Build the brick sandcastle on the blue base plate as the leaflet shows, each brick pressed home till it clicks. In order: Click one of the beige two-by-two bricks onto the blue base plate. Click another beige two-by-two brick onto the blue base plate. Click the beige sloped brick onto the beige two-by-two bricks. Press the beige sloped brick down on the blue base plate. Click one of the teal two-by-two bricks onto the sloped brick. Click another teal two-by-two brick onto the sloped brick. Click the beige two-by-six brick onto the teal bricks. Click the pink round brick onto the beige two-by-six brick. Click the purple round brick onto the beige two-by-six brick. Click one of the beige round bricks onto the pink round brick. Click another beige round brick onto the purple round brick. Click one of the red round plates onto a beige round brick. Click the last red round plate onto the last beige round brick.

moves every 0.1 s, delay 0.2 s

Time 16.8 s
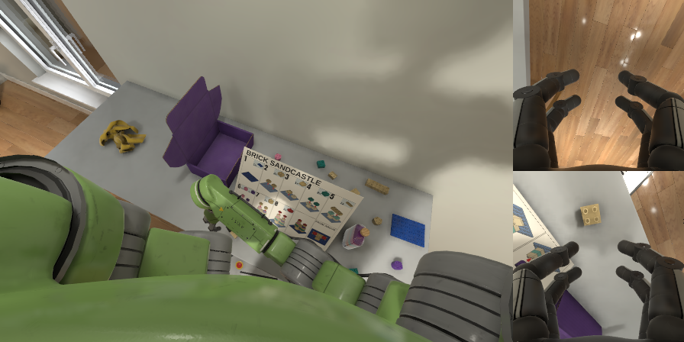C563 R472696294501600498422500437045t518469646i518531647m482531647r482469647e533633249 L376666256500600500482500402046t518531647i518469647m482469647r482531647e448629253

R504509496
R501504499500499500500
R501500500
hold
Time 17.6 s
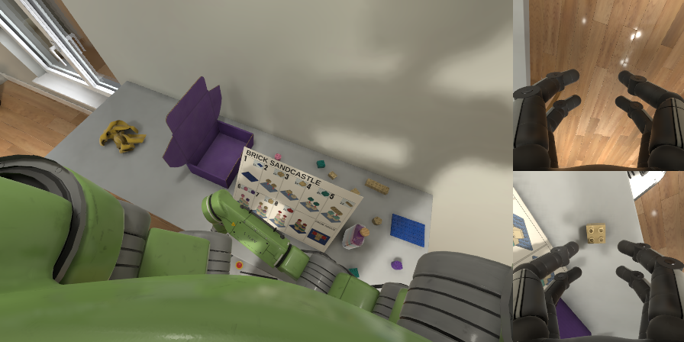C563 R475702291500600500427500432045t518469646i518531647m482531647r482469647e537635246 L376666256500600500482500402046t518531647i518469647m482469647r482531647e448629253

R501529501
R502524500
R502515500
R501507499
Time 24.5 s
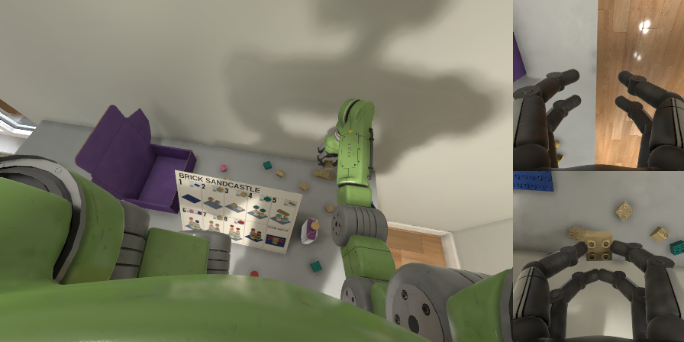C563 R571675349501600500400501504024t518481646i518521646m482505641r482495641e559621274 L376665256501600500482500402046t518531647i518469647m482469647r482531647e449628254

hold
hold
hold
hold
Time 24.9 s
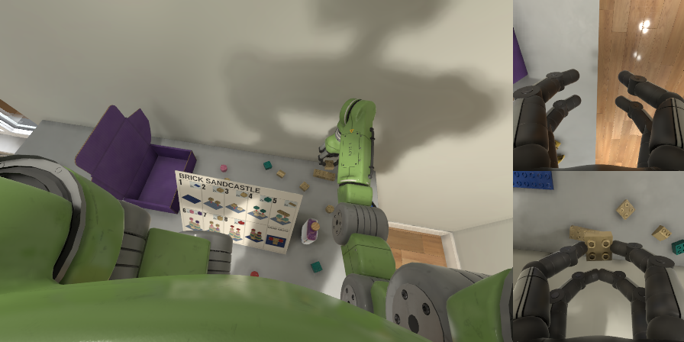C563 R570676349500600500400500504024t518481646i518521646m482505641r482495641e556621273 L375664256500600500482500402046t518531647i518469647m482469647r482531647e446628252

R506504492
R516512485499501500500
R527520477498502500500
R534524471497503500500
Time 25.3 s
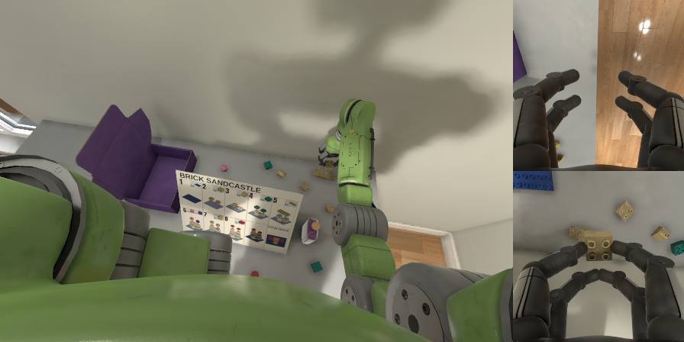C563 R573677347500600500400500504024t518481646i518521646m482505641r482495641e558622271 L376665256500600500482500402046t518531647i518469647m482469647r482531647e448628253

R537526466498504501500
R537526465499505500500
R536528466500504499500
R533530468501502499500
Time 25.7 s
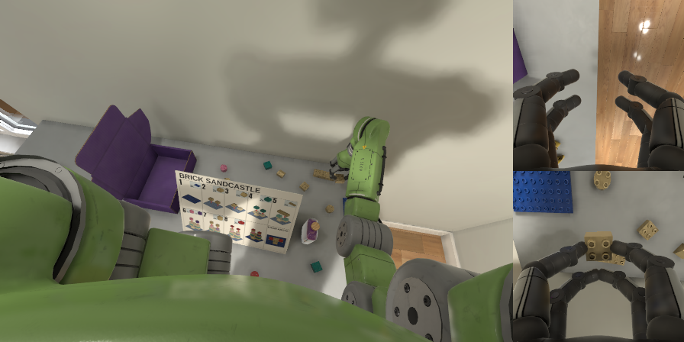C563 R586688334499600497400499509024t518481646i518521646m482505641r482495641e560627263 L375665256500600500482500402046t518531647i518469647m482469647r482531647e447628253

R529532472502501499500
R524533478503501499500
R515527487
R506519495
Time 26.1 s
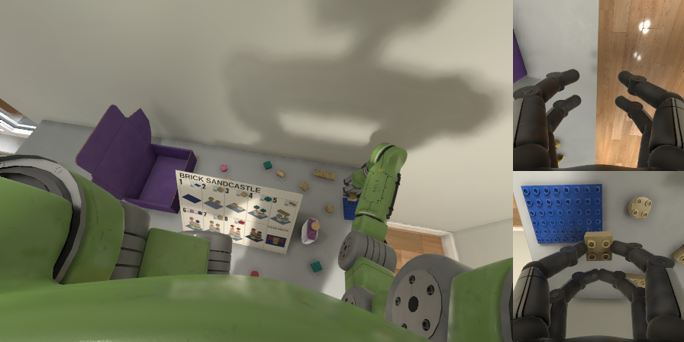C563 R599701322499600499401500512024t518481646i518521646m482505641r482495641e562632256 L375665256500600500482500402046t518531647i518469647m482469647r482531647e447628253

R501509499
R499503499
hold
hold
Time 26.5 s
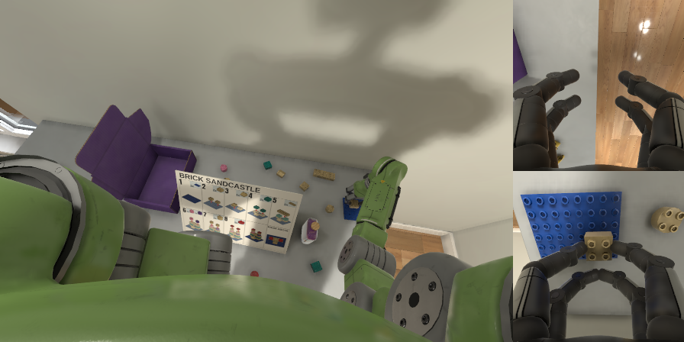C563 R602708320500600500401500513024t518481646i518521646m482505641r482495641e562633255 L375665256500600500482500402046t518531647i518469647m482469647r482531647e447628253

R501503501
R502507503
R502508502
R501507500
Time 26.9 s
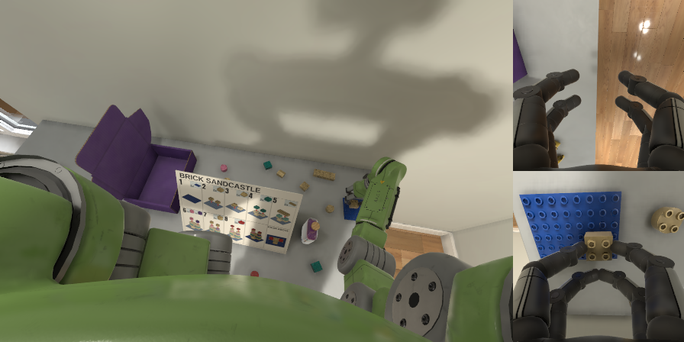C563 R602709321500600500401500513024t518481646i518521646m482505641r482495641e563633256 L375665256500600500482500402046t518531647i518469647m482469647r482531647e447628253

R500505499
R500505499
R500507499
R499510498
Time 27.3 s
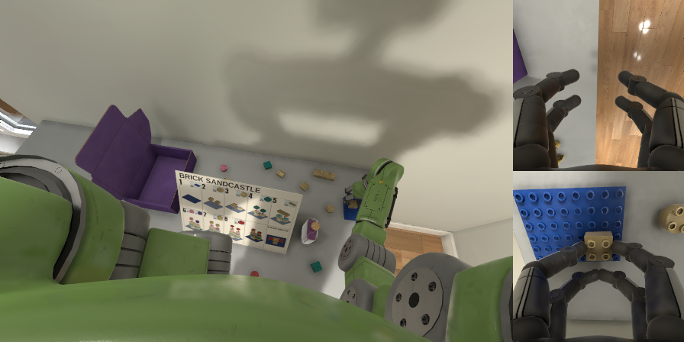C563 R602712321500600500401500513024t518481646i518521646m482505641r482495641e563634257 L375665256500600500482500402046t518531647i518469647m482469647r482531647e447628253

R499513497
R499514497
hold
hold
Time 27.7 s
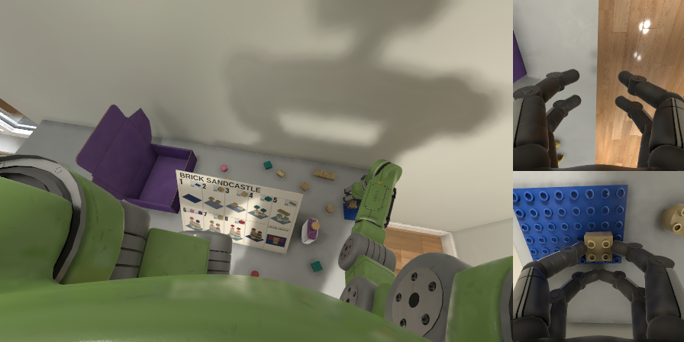C563 R603714322501600500401501513024t518481645i518521646m482505641r482495641e564634258 L376665256500600500482500402046t518531647i518469647m482469647r482531647e448629254

R499514497
hold
hold
R499506498t500525489i500463482m500478487r500522487
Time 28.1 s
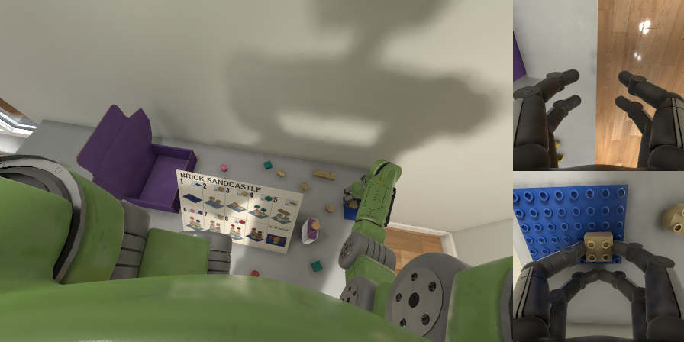C563 R603714322501600500401501513024t519481645i518521645m482505641r482495641e564634259 L376665256500600500482500402046t518531647i518469647m482469647r482531647e448629254

R500500499t500509497i500486496m500492496r500508496
R501500499t500500499i500500501m500501500r500499500
Rt500499500i500501500
R500500499t500499500i500501500m500501500r500499500
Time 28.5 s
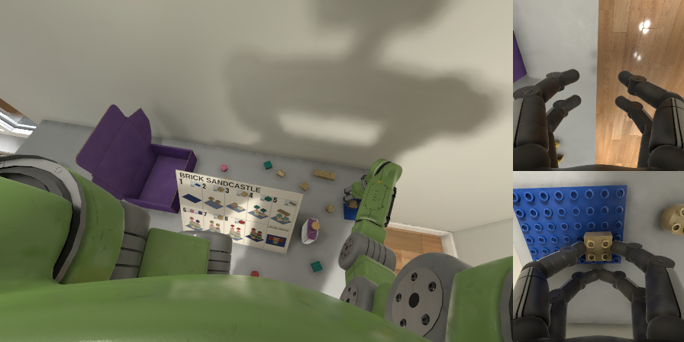C563 R602713321500600499401500513027t518479646i518522646m482506641r482494641e563634257 L375665256500600500482500402046t518531647i518469647m482469647r482531647e447628253

Rt500498500i500501500m500501500r500499500
Rt500495500i500505500m500508501r500492501
Rt500489500i500510500m500518503r500482503
Rt500491501i500508500m500519504r500481504
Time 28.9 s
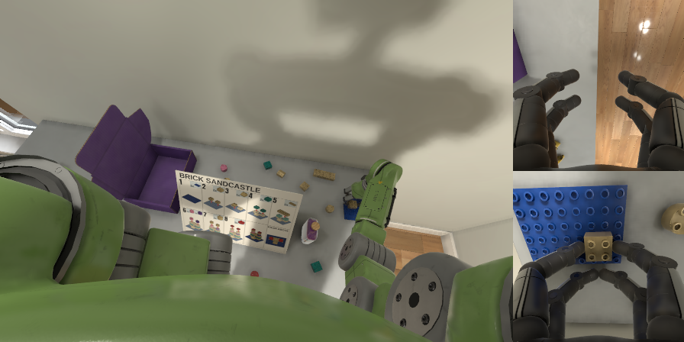C563 R602713321500600500401500513032t518476646i518524646m482509642r482491642e563634257 L375665256500600500482500402046t518531647i518469647m482469647r482531647e447628253

Rt500496501i500503500m500516504r500484504
Rm500509502r500491502
Ri500499500m500505501r500495501
R500498499
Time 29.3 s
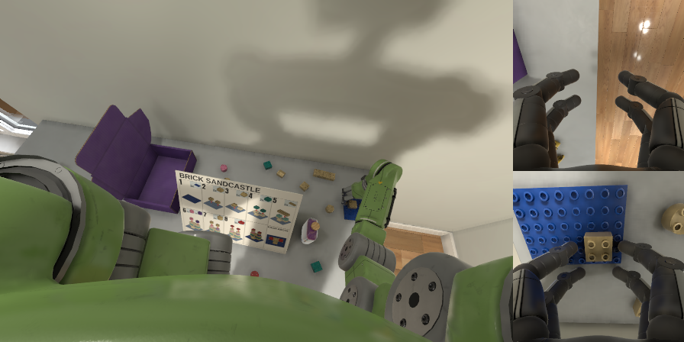C563 R602713321500600500401500513047t518468647i518531647m482528646r482472646e563634257 L375665256500600500482500402046t518531647i518469647m482469647r482531647e447628253

R500490499
R499479499
R496466501500503500500
R492459503500507500500
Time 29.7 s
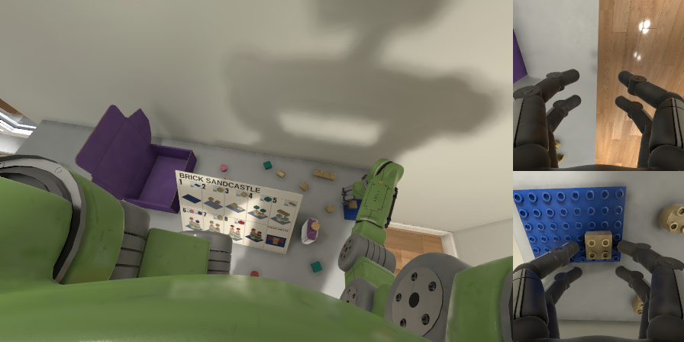C563 R602709321500600500401500513046t518469647i518531647m482530646r482470646e563633256 L375665256500600500482500402046t518531647i518469647m482469647r482531647e447628253

R484464507500509500500
R474475510499511500500
R463485515499516500500
R456491519500521501500
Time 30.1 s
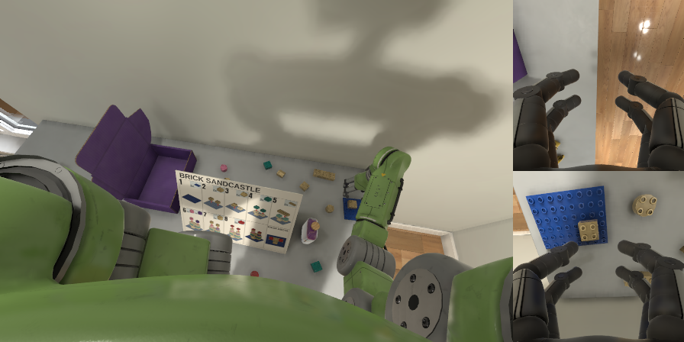C563 R596695324501600500403501525046t518469647i518531647m482530646r482470646e560631255 L375665256500600500482500402046t518531647i518469647m482469647r482531647e447628253

R452495521500523501500
R452497520500524501500
R452498520500522501500
R453502519500518501500
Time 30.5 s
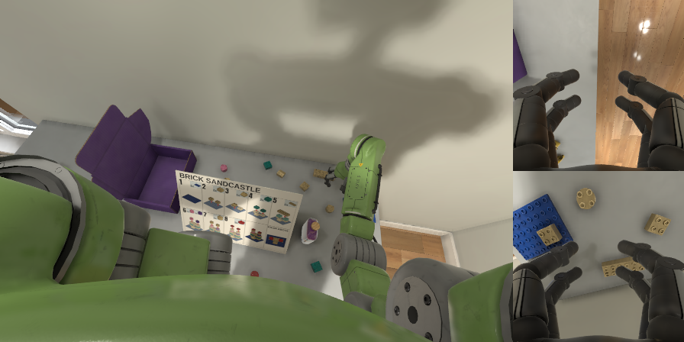C563 R576692333501600499416501555046t518469647i518531647m482530646r482470646e556632258 L375665256500600500482500402046t518531647i518469647m482469647r482531647e447628253

R460507517501512501500e491499512
R469512514501508501500e493499510
R482515508501505501500
R493515502501503501500
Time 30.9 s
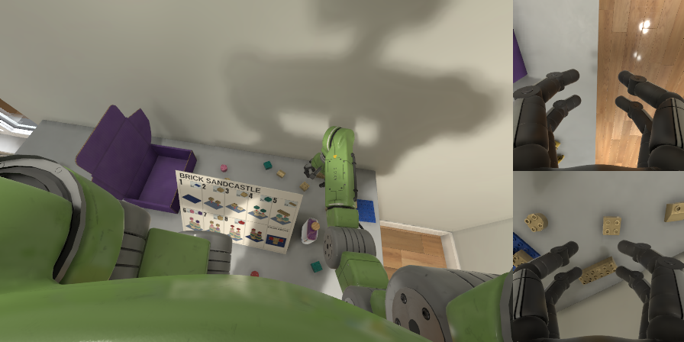C563 R559695340501600499429501571046t518469647i518531647m482530647r482470646e553631264 L375665256500600500482500402046t518531647i518469647m482469647r482531647e448628253

R499509499
hold
hold
hold
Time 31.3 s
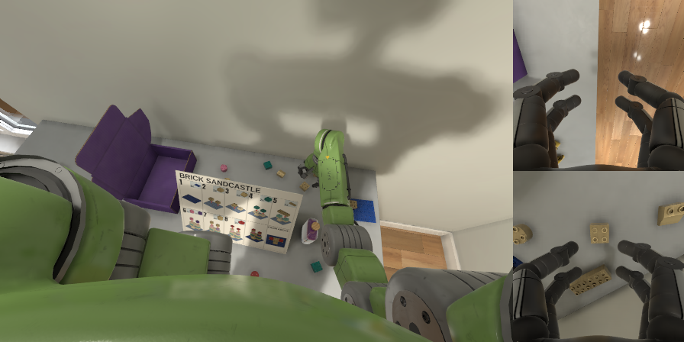C563 R557699341500600500431500573046t518469647i518531647m482530647r482470646e552632264 L375665256500600500482500402046t518531647i518469647m482469647r482531647e447628253

R500511500
R500522501500499500500
R500529501
R500529501
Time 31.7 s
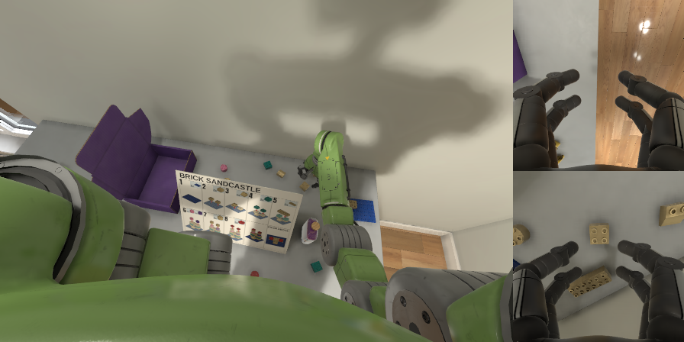C563 R557704341500600499431501572046t518469647i518531647m482530647r482470646e552633265 L375665256500600500482500402046t518531647i518469647m482469647r482531647e448628253

R500523499
R500515499
R500507499
hold
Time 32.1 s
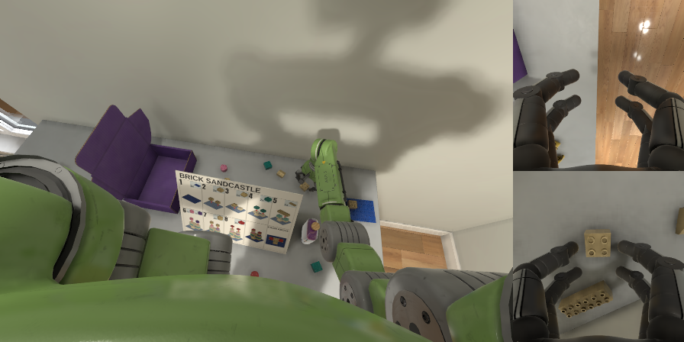C563 R557714342500600499431501572046t518469647i518531647m482530647r482470646e552634267 L375665256500600500482500402046t518531647i518469647m482469647r482531647e447628253

hold
R501499499t500503500i500497500m500497500r500503500
Rt500509500i500492500m500492500r500508500
Rt500513500i500488500m500488500r500512500
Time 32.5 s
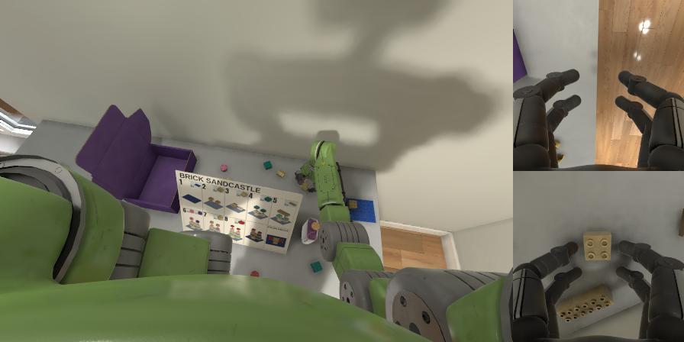C563 R557714342500600500431500572045t518469647i518531647m482530647r482470646e552635267 L375665256500600500482500402046t518531647i518469647m482469647r482531647e448628253

Rt500513500i500488500m500488500r500512500
Rt500504499i500495499m500496499r500504499
Rt500515493i500478491m500481492r500519492
Rt500526486i500462479m500467481r500533481
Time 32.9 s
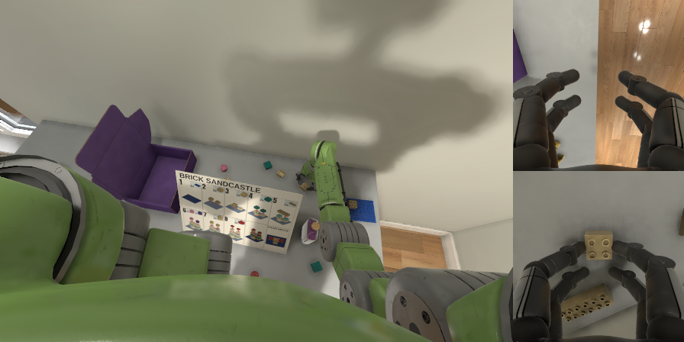C563 R557714342500600500431500572028t519479648i518523648m482518646r482482646e552635267 L375665256500600500482500402046t518531647i518469647m482469647r482531647e448628253

Rt500532482i500455473m500462476r500538476
Ri500456473m500475483r500525483
Rt500533483i500454472m500473483r500527483
hold
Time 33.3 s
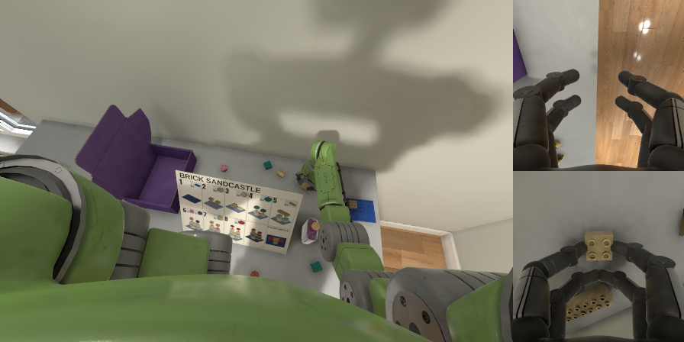C563 R557714342500600500431500572024t519481646i518522646m482505640r482495640e552635267 L375665256500600500482500402046t518531647i518469647m482469647r482531647e448628253

hold
R501490499
R502479499500499500500
R508470496500497500500
R516466493500495500500
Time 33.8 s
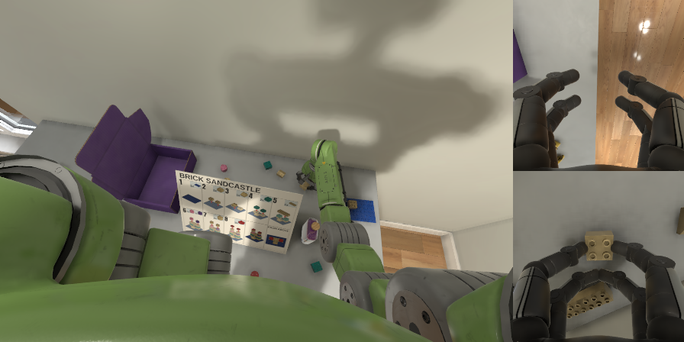C563 R557710342500600500430500572024t519481646i518522646m482505641r482495641e552634266 L375665256500600500482500402046t518531647i518469647m482469647r482531647e448628253

R529473488500493500500
R541484484500490500500
R548492482499486500500
R550495482499483500500
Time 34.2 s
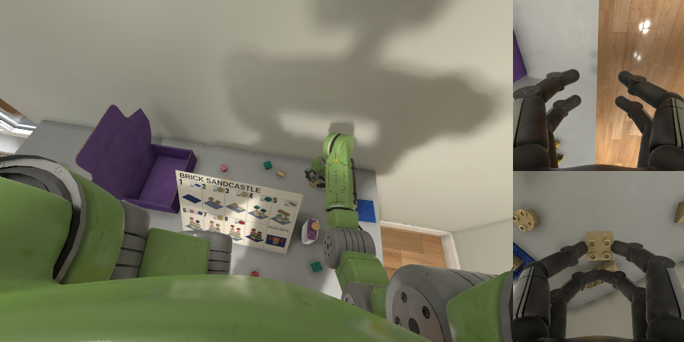C563 R569699337500600501423500564024t519481646i518522646m482505641r482495641e555633261 L375665256500600500482500402046t518531647i518469647m482469647r482531647e448628253

R551497482500480500500
R550499481500479500500
R550500481500480500500
R549502481500482500500
